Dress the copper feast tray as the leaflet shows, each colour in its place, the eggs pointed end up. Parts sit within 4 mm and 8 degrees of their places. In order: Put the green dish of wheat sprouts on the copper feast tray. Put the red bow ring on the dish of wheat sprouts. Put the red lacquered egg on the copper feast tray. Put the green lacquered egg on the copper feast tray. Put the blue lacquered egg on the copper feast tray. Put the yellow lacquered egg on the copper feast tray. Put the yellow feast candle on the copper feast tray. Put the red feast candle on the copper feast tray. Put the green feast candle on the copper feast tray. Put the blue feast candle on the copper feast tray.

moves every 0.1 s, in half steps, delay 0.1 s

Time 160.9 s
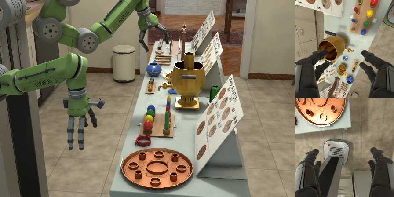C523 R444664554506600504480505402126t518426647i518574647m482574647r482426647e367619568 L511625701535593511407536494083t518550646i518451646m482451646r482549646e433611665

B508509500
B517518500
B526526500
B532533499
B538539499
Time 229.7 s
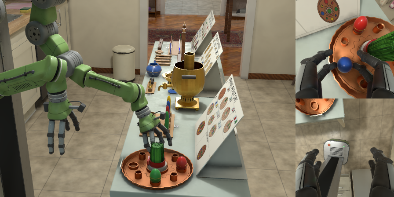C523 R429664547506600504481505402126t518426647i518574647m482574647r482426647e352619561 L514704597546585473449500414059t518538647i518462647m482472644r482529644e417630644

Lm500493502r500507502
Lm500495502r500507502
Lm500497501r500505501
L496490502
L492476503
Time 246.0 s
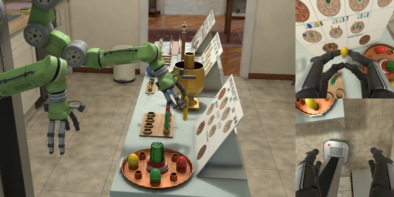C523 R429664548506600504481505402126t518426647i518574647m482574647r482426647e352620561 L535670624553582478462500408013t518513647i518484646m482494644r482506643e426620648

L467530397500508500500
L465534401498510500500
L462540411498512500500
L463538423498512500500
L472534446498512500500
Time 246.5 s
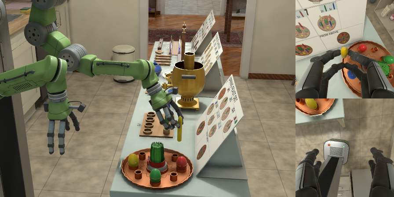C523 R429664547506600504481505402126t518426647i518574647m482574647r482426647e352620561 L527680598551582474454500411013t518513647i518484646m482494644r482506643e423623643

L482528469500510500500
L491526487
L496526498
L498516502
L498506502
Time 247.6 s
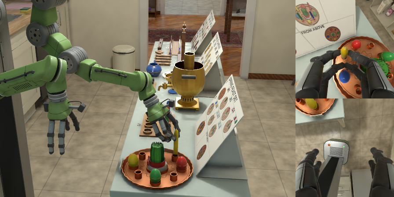C523 R429664547506600504481505402126t518426647i518574647m482574647r482426647e352620561 L524688592549582471449500414013t518513647i518484646m482494644r482506643e423625641

L496510500
L498512500
L498520500
L498524502
L498522502
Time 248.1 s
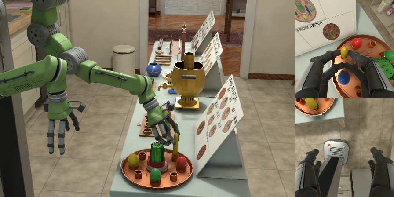C523 R429664547506600504481505402126t518426647i518574647m482574647r482426647e352620561 L523693591549582471449500414013t518513647i518484646m482494644r482506643e424626641

L498518502
L498510500
hold
hold
hold
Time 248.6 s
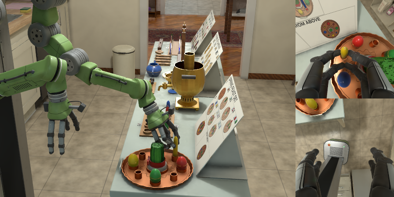C523 R429664548506600504481505402126t518426647i518574647m482574647r482426647e352620561 L523696591549582471449500414013t518513647i518484646m482494644r482506643e424627641

L498500502
hold
L498502502
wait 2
Lt500493497i500510497m500504498r500496498
L498502502t500498499i500503499m500501499r500499499
Lt500501500i500499500m500499500r500501500
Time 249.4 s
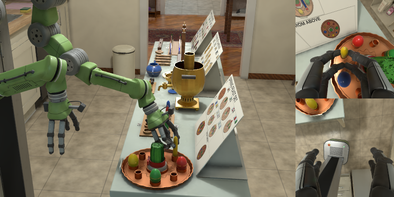C523 R429664548506600504481505402126t518426647i518574647m482574647r482426647e352620561 L523696591549582471449500414013t518513647i518484646m482494644r482506643e424627641

Lt500501500i500499500m500499500r500501500
Lt500502500i500498500m500498500r500502500
L498498500t500502500i500498500m500497500r500503500
Lt500506500i500494500m500492501r500507501
Lt500508500i500493500m500488502r500511502
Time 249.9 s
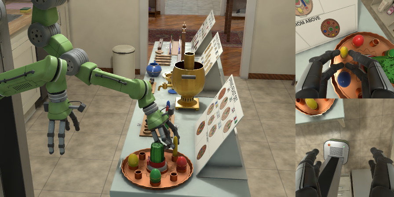C523 R429664547506600504481505402126t518426647i518574647m482574647r482426647e352620561 L523697592549582471449500414019t518516647i518481646m482491644r482509644e424627641

Li500495500m500489502r500511502
Lt500503500i500499500m500492502r500509502
Li500501500m500495501
hold
hold
hold
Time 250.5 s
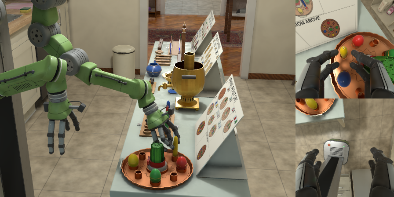C523 R429664547506600504481505402126t518426647i518574647m482574647r482426647e352620561 L523696592549582471449500414030t518523647i518476646m482478646r482522646e424627641

hold
Lr500501500
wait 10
L498496502
L494484504
L490470505
L489462507500498502500
L489462513502496504500i500501500
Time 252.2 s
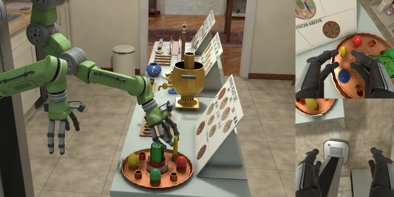C523 R429664547506600504481505402126t518426647i518574647m482574647r482426647e352620561 L522692592549582471449500414030t518523647i518477646m482477646r482523646e422626641

L490460531505492508500
L490460553507488515500
L489462575507486517500
L489468593507486515500
L491472604507488511500
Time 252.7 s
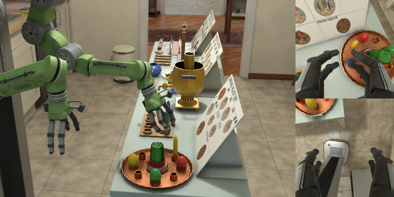C523 R429664547506600504481505402126t518426647i518574647m482574647r482426647e352620561 L519682606543588480458499409029t518523647i518477646m482477646r482523646e420622644

L489476603505488508500
L488482605503488508500
L490488606504486506500
L492492606502486504500
L492498608502486502500
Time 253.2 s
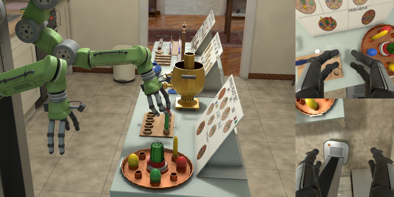C523 R429664548506600504481505402126t518426647i518574647m482574647r482426647e352620561 L516677635539591487469500405029t518523647i518477646m482477646r482523646e416620649

L492512606502484500500
L493524596500480496500
L497534570499480490500
L501540540499484486500
L505546516501488490500
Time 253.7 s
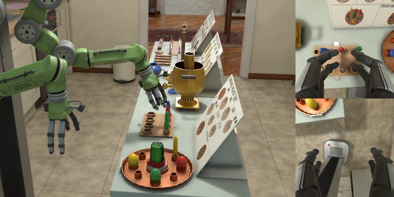C523 R429664548506600504481505402126t518426647i518574647m482574647r482426647e352620561 L516683658544590492484499401029t518523647i518477646m482477646r482523646e413621652

L508550505503492492500
L510544499
L508536497
L504522498
L500510498
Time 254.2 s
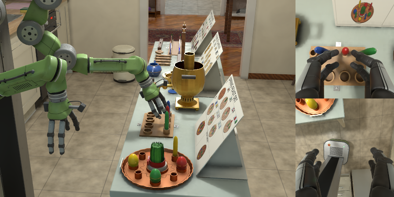C523 R429664548506600504481505402126t518426647i518574647m482574647r482426647e352620561 L518694660548588495488500401029t518523647i518477646m482477646r482523646e413625652

hold
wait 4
L500498500
hold
hold
hold
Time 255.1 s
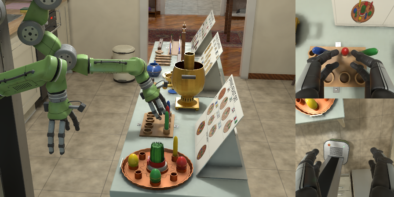C523 R429664548506600504481505402126t518426647i518574647m482574647r482426647e352620561 L518695659548587495488500401029t518523647i518477646m482477646r482523646e413626652

L500498498t500498499i500501500m500501500r500499500
Lt500495499i500506499m500506499r500494499
L500498500t500497500i500501500m500501500r500498500
Lt500493500i500506500m500506500r500494500
Lt500496501i500503501m500503501
Lt500495500m500504500
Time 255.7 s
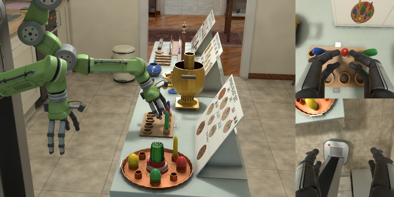C523 R429664548506600504481505402126t518426647i518574647m482574647r482426647e352620561 L519695659548587495488500401019t518517646i518481646m482481646r482519646e414626652

Lt500496500i500504500m500504500r500496500
Lt500499500i500505500m500505500r500496500
Lt500499499i500502499m500501500r500499500
Lt500495498i500507497m500505498r500496498
Lt500490496i500511495m500509496r500492496
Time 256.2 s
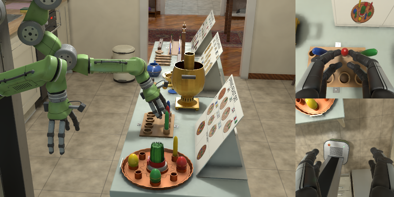C523 R429664548506600504481505402126t518426647i518574647m482574647r482426647e352620561 L519695659548587495489500401015t518515647i518484647m482486646r482514646e414626652

L500496500t500489496i500513495m500511495r500489495
L500480500t500490496m500508497r500492497
L498464500i500514495
L498454498498504500500
L505446492498508500500
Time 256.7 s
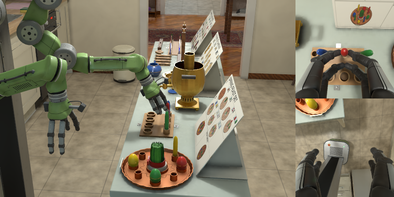C523 R429664548506600504481505402126t518426647i518574647m482574647r482426647e352620561 L519688659548587494487500401013t518513646i518484646m482494643r482507643e413624652

L522438475500514500500
L537434455500520500500
L545436433500522500500
L546444419500522500500
L543456409500520502500
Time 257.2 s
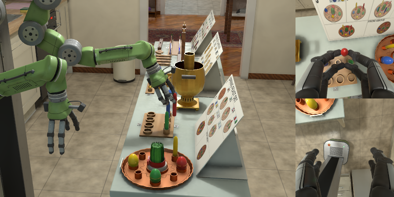C523 R429664548506600504481505402126t518426647i518574647m482574647r482426647e352620561 L527673647547587487473500404013t518513646i518484646m482494643r482507643e419620652

L537462402500518500500
L525470398498518500500
L518478393498518500500
L510486390500516500500
L502492390500516500500
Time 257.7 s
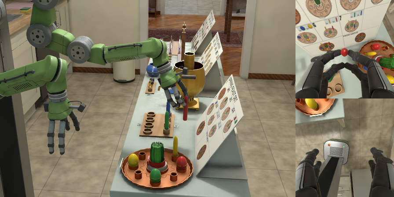C523 R429664548506600504481505402126t518426647i518574647m482574647r482426647e352620561 L535666619543588479457500410013t518513646i518484646m482494643r482507643e431615646

L494500391498516500500
L488506391498516498500
L479512394498516498500
L473516394498518500500
L467524397498518500500
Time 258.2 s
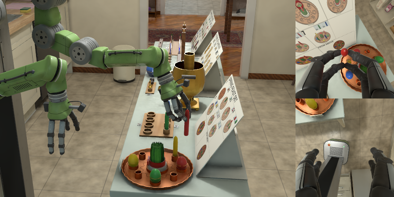C523 R429664548506600504481505402126t518426647i518574647m482574647r482426647e352620561 L533668589540588473444501417013t518513646i518484646m482494643r482507643e436614637

L463530403498518500500
L460540409498518500500
L460546419498520500500
L466552439500520500500
L477550462498518500500
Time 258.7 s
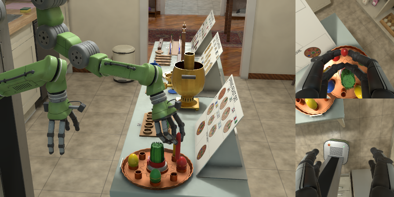C523 R429664547506600504481505402126t518426647i518574647m482574647r482426647e352620561 L523678564534588467430500428013t518513646i518484646m482494643r482507643e437615628

L487542483498512500500
L494534498498506498500
L498520504
L498508504
L498500502500500500500
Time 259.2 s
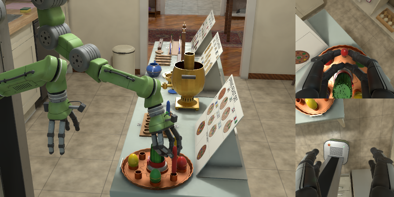C523 R429664547506600504481505402126t518426647i518574647m482574647r482426647e352620561 L521687560532587464425500434013t518513646i518484646m482494643r482507643e438618626

hold
hold
L498502502
L498506502
L498510502
L498514500
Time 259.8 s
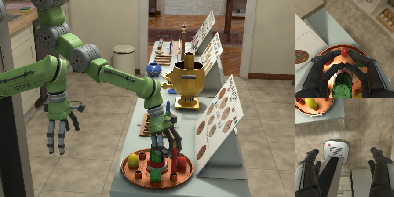C523 R429664547506600504481505402126t518426647i518574647m482574647r482426647e352620561 L520689561532587464425500434013t518513646i518484646m482494643r482507643e438618626

L498520500
L498524502
L498522502
L498518502
L498510500
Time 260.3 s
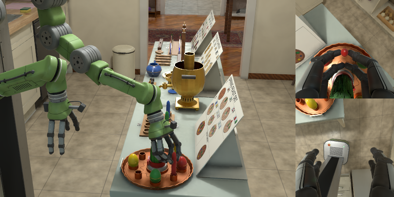C523 R429664547506600504481505402126t518426647i518574647m482574647r482426647e352620561 L520694561532588464425500434013t518513646i518484646m482494643r482507643e439619626

hold
L498500502
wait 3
Lt500495498i500507498m500502499r500498499
Lt499500500i500501500m500501500r500499500
Lt500501500i500499500m500499500r500501500
Lt500502500i500498500m500498500r500502500
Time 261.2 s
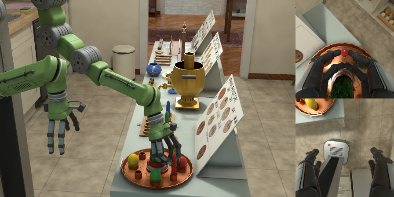C523 R429664547506600504481505402126t518426647i518574647m482574647r482426647e352620561 L520696560532587464425500434015t518515647i518484647m482493644r482507643e439619625

Lt500502500i500498500m500497500r500503500
Lt500503500i500497500m500497500r500503500
Lt500508500i500492500m500488502r500511502
Lt500513500i500487500m500482503r500518503
Lt500512500i500489500m500482503r500518503
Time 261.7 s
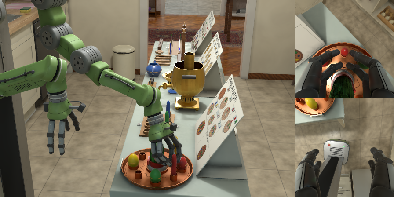C523 R429664547506600504481505402126t518426647i518574647m482574647r482426647e352620561 L520696560532587464425500434027t518521647i518478647m482486644r482514644e439619625

Li500494500
Li500498500m500493501
Lm500497500r500503500
L498490502m500498500
L496476506
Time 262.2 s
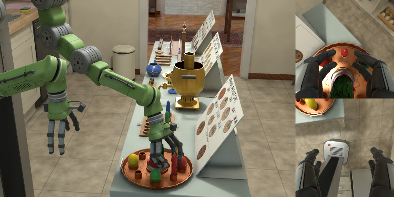C523 R429664547506600504481505402126t518426647i518574647m482574647r482426647e352620561 L520696560532587464425500434045t518531647i518470647m482470647r482529647e439619625

L493462510
L489452511
L490440523t500495500i500505500m500506500r500495500
L491430543502498502500
L491430564t500495500i500505500
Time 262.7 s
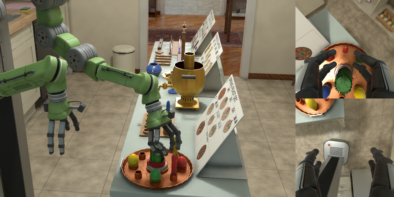C523 R429664547506600504481505402126t518426647i518574647m482574647r482426647e352620561 L518683565532587464425500434041t518528647i518472647m482472647r482528646e435618629

L492438580502498502500t500495500i500505500m500504500r500495500e473498536
L495452592502496502500t500496499i500506499m500506499r500495499
L499464600502496502500t500498500i500502500m500502500r500499500
L499474604502496502500r500499500
L499484604502496502500
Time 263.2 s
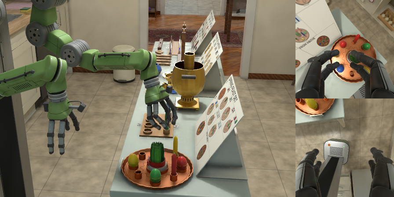C523 R429664548506600504481505402126t518426647i518574647m482574647r482426647e352620561 L517669588533588465427500431028t518523646i518478646m482479646r482523646e427617639

L498494606500496500500
L496500608500496500500
L496508606500494500500
L497512604500494498500
L495520604500494498500
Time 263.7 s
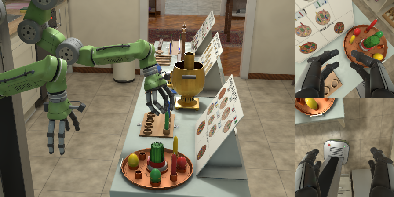C523 R429664548506600504481505402126t518426647i518574647m482574647r482426647e352620561 L517669617534588466430499428029t518523647i518478647m482478647r482522646e420618648

L495528602500492498500
L495538598500492498500
L495546592498490498500
L497552576498488496500
L498554554498488494500
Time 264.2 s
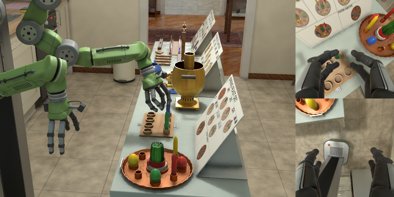C523 R429664548506600504481505402126t518426647i518574647m482574647r482426647e352620561 L516679643538586467436499423029t518523647i518478647m482478647r482522646e416621652

L502552528498490496500
L506548506
L506542494500498498500
L507536492
L504526494
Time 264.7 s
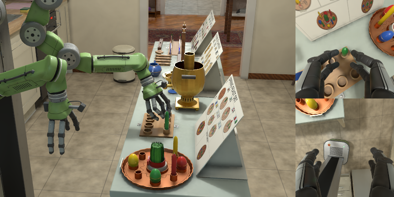C523 R429664548506600504481505402126t518426647i518574647m482574647r482426647e352620561 L517692648542585468440499420029t518523647i518478647m482478647r482522646e416625653

L502512498
L498504498
hold
hold
hold
Lt500494500i500506500m500505500r500495500
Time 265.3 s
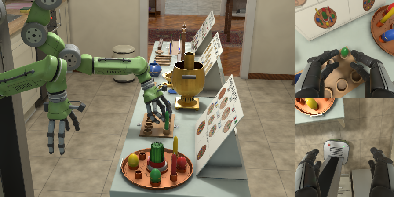C523 R429664548506600504481505402126t518426647i518574647m482574647r482426647e352620561 L518695647542585468440500420029t518523647i518478647m482478647r482522646e417626653

L498500500t500489500i500510500r500490500
Lt500495500i500505500m500505500
Lt500495500i500506500m500506500r500495500
Lt500499500i500501500m500505500r500497500
Lt500496499i500505499m500504499r500497499
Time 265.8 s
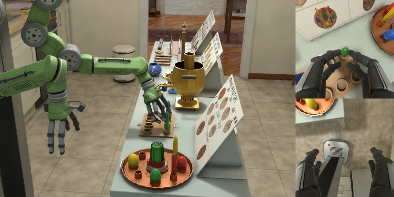C523 R429664548506600504481505402126t518426647i518574647m482574647r482426647e352620561 L518695647542585468440500420015t518515647i518484647m482484647r482514646e417626653

Lt500493497i500510496m500507497r500492497
Lt500490496i500515494m500511495r500488495
L498490500t500490496
L498474500t500489496i500515494
L498462500
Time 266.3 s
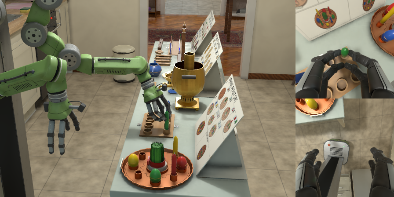C523 R429664548506600504481505402126t518426647i518574647m482574647r482426647e352620561 L518694647542585468440500420013t518514647i518485647m482493644r482505643e417626653

L498460498500498500500t500490496
L503458490
L506462474500498500500
L512464451500496500500
L515466425500496500500
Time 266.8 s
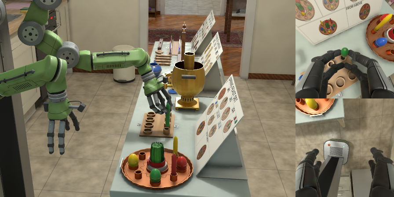C523 R429664548506600504481505402126t518426647i518574647m482574647r482426647e352620561 L519683643543585469442500419013t518514647i518485647m482493644r482505643e416623652

L515466407500496500500
L509472398
L501476398498498500500
L489480399498498500500
L475482402
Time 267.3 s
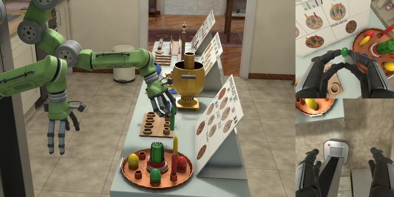C523 R429664548506600504481505402126t518426647i518574647m482574647r482426647e352620561 L522676617544585471445500417013t518514647i518485647m482493644r482505643e418620648

L457486407e479502488
L437494423e464506497
L418502442500502500500e447504510
L408512463498504500500e436504522
L407524485498506500500
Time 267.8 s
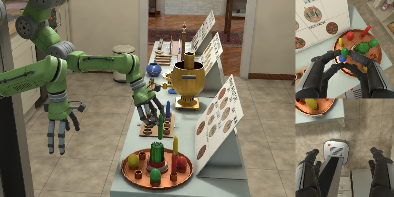C523 R429664547506600504481505402126t518426647i518574647m482574647r482426647e352620561 L506674596544585471444500417013t518514647i518485647m482493644r482505643e410621647

L420536500500506500500
L447544508500506500500
L472544506
L490540503498504502500
L498528502
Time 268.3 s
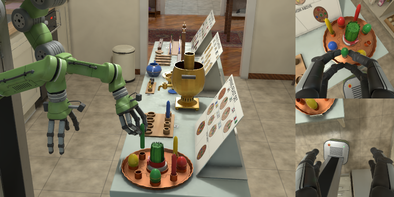C523 R429664548506600504481505402126t518426647i518574647m482574647r482426647e352620561 L491685596543585469441500419013t518514647i518485647m482493644r482505643e398622653

L500514500500500500500
L498504500
hold
hold
hold
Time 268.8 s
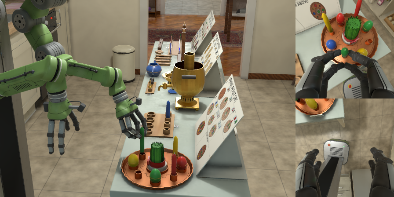C523 R429664548506600504481505402126t518426647i518574647m482574647r482426647e352620561 L491688596543585468440500420013t518514647i518485647m482493644r482505643e398623653

L498504500
L498508498
L498512498
L498516500
L500520502
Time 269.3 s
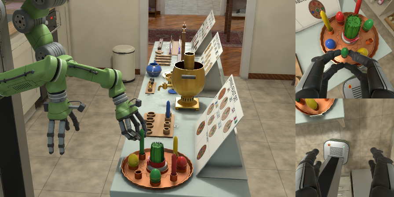C523 R429664548506600504481505402126t518426647i518574647m482574647r482426647e352620561 L490690596542585468440500420013t518514647i518485647m482493644r482505643e398624653

L500522500
L498522500
L498520500
L500512502
hold
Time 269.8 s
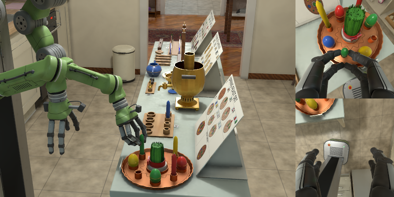C523 R429664548506600504481505402126t518426647i518574647m482574647r482426647e352620561 L491696596542585468440500420013t518514647i518485647m482493644r482505643e399625653

hold
L498500500
Lt500493498i500511496m500504499r500496499
Lt500497499i500504499m500501500r500499500
Lt500501500i500499500m500499500r500501500
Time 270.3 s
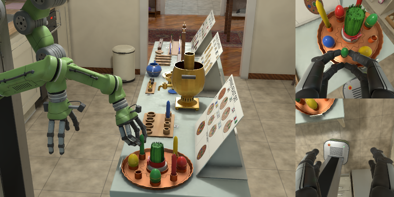C523 R429664548506600504481505402126t518426647i518574647m482574647r482426647e352620561 L491696596543585468440500420013t518514647i518485647m482493644r482505644e399625653

Lt500501500m500499500r500501500
Lt500502500i500498500m500498500r500502500
Lt500502500i500498500m500497500r500503500
Lt500506499i500494499m500493500r500508500
Lt500510500i500490500m500486502r500516502
Lt500513500i500487500m500482502r500520502
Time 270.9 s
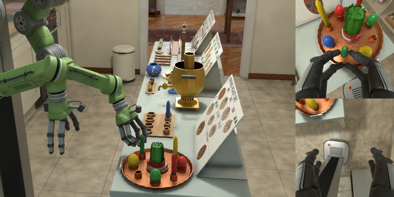C523 R429664548506600504481505402126t518426647i518574647m482574647r482426647e352620561 L491696596542585468440500420023t518519647i518480647m482487644r482511644e399625653

Li500491500m500485502r500516502
Lr500510501
hold
L498496502m500498500
L496484504
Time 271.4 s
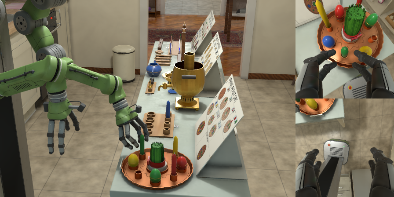C523 R429664548506600504481505402126t518426647i518574647m482574647r482426647e352620561 L491696596542585468440500420045t518530647i518470647m482471647r482529646e399625653

L494470506
L492458505504498504500
L496448506509496511500t500497500i500503500m500503500r500498500
L516438507513492519500t500495500i500505500m500505500r500496500
L537430511516486525500t500494500
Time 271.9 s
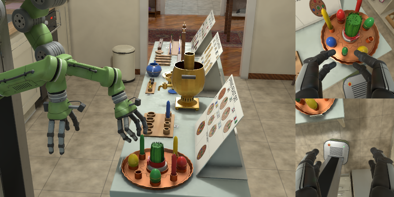C523 R429664548506600504481505402126t518426647i518574647m482574647r482426647e352620561 L489687597540587471442500419044t518530647i518470647m482470647r482530646e398622653

L558430524516484525500t500494500i500505500m500505500r500496500
L571438543515484521500i500504500m500504500r500496500
L570452565509486515500t500497499i500504499m500504499
L560466582505486510500t500493498i500510498m500509498r500491498
L547480596504488504500t500501500i500501500m500501500r500499500
